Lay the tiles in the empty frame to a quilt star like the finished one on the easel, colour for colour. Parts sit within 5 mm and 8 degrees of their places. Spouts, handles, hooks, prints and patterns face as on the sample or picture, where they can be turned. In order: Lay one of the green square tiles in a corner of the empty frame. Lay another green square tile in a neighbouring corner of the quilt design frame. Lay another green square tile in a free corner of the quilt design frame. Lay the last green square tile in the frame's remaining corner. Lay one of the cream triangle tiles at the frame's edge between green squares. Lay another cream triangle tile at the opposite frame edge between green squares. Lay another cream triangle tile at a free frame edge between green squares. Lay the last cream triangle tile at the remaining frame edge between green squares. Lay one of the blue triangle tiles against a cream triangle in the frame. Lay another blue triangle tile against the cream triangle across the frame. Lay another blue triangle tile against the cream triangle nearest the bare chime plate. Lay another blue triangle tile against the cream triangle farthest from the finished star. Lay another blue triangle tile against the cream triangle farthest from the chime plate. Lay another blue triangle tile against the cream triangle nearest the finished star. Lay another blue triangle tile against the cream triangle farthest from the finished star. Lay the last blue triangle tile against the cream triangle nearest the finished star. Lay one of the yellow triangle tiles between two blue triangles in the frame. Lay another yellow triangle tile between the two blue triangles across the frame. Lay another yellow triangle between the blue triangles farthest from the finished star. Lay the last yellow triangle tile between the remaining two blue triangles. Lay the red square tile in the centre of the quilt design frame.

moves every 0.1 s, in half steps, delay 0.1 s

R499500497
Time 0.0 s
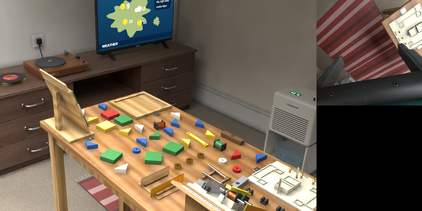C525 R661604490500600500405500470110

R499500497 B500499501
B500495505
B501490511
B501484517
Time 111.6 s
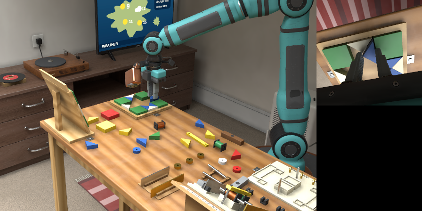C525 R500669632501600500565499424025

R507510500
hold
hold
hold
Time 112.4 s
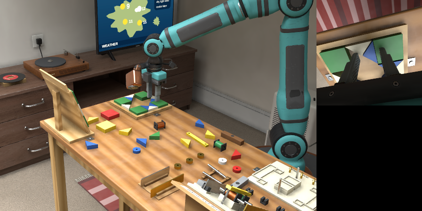C525 R500671632501600500565499424041

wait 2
R502484501
R504468498500498500500
R516458486500486500500
R530458469500472500500
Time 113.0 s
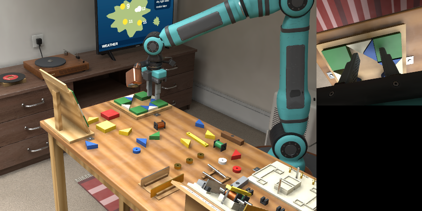C525 R501667632501600500566499425041

R549468450500460500500
R562476437499454502500
R567486428499452502500
R571492426500450500500
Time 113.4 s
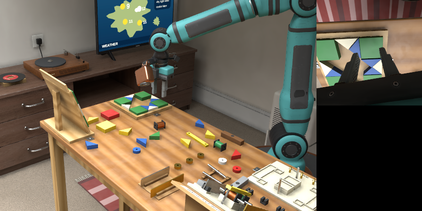C525 R509662623500600500582500442041

R572498424500450500500
R575500424500450500500
R575500424500452500500
R575500424498452499500
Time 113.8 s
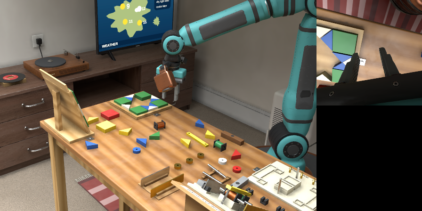C525 R520662611500600501594500467041

R572502424498452499500
R572502424498450499500
R572504424498450499500
R572506424498450499500
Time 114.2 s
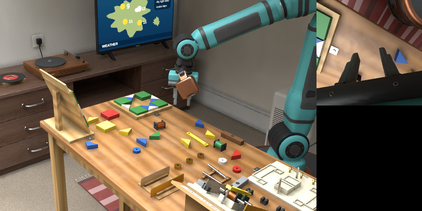C525 R532662598500600500600500494041

R571512426498452499500
R569518429500452500500
R555524444500458500500
R539528463498468499500
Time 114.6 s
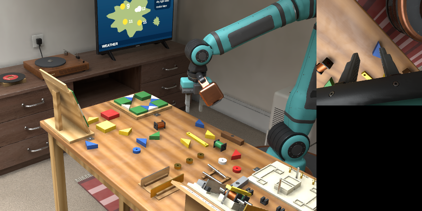C525 R542664587500600501598500520041

R521522480498480499500
R510514492
hold
hold
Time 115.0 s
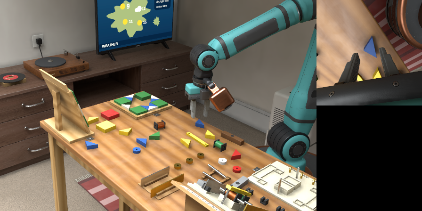C525 R545667585500600500596500529041

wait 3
R500502500
hold
hold
R501514503
R501526503
R501534503
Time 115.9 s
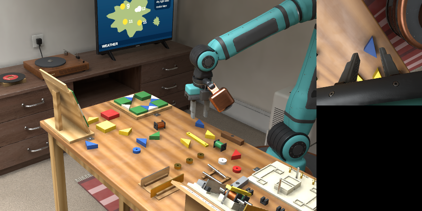C525 R544668585500600500596500529041

R502534501
R502526501
R502518501
R500510500
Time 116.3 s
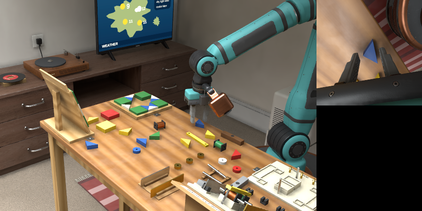C525 R544673585500600500596500529041

hold
hold
R503502499500500500475
hold
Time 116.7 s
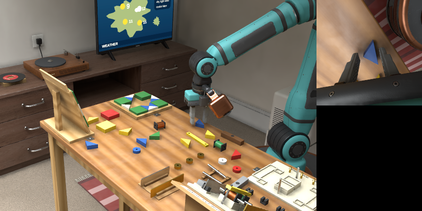C525 R544673585500600500596500529032

hold
hold
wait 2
R500476500
R498450503500498500500
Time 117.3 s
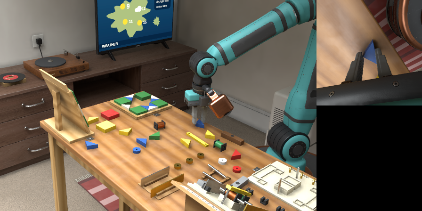C525 R544673585501600500596499529025

R484430514500494500500
R468428530500490500500
R441444551500486500500
R421460569500484500500
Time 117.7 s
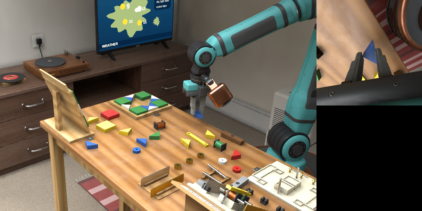C525 R541663587500600500595500532025

R406478581502484501500
R400488587502484501500
R398496590502482501500
R398500590502482501500
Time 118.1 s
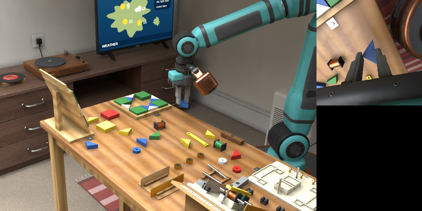C525 R525659601501600499591500542025

R396502589502482501500
R396502589502482501500
R396502589502482501500
R396502589502482501500
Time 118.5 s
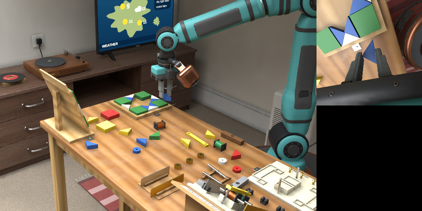C525 R508659615501600500586500551025

R398504587502482501500
R398508587502482501500
R400518587502482501500
R406528581502484501500
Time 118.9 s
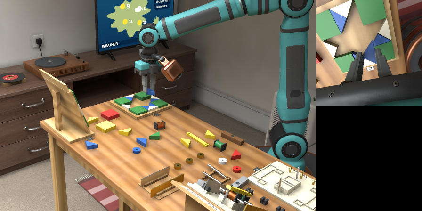C525 R491660629501600500581499559025

R428536564502486501500
R453540542502488501500
R478528521
hold
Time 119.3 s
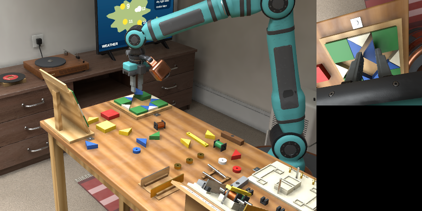C525 R482665638501600500576499565025

R498506503
hold
hold
hold
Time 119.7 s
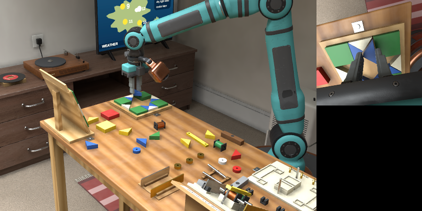C525 R481666638500600501576499565025

hold
R503504499
R503510499
R503514499499502502500
R503516499
R503516499
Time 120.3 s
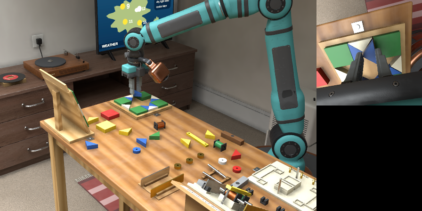C525 R481667638500600500576500565025

R503516499500500500500
R501514498
R501512503
R500510504
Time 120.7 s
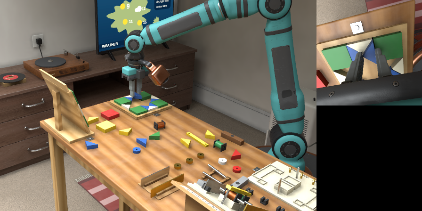C525 R481670638500600500576500565025

R501508505
hold
hold
R502502501
R502502501500500500515
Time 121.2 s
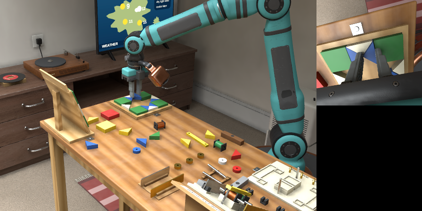C525 R481671639500600500576500565025

hold
hold
hold
R503498499
